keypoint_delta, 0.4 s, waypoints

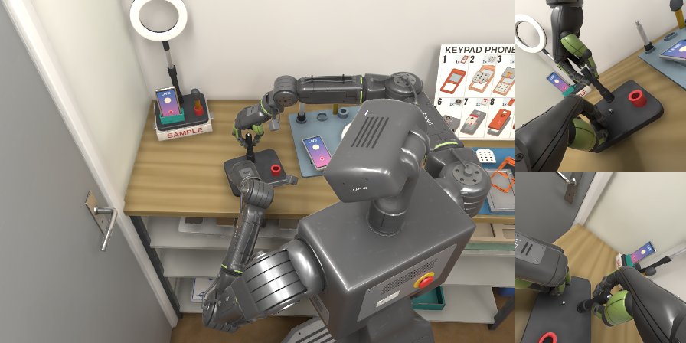R -74 1042 940, -1 100 0, -99 -1 14, 10, tips 14 36 123, 24 58 125, 6 63 125, -10 40 61, -21 39 55. L -83 1117 846, -10 95 28, 31 30 -90, 1, tips 15 -40 123, 24 -56 125, 6 -56 125, -10 -40 66, -22 -39 60. Base. Camera 1148, -4 78 62, 100 5 0

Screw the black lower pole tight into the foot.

R498500501483500487517500509t502514495i498490497m499492497r500501495l500501497 L499515501506506479494496513t501519504i500500500m500500500r500500500l500500500 B500500500
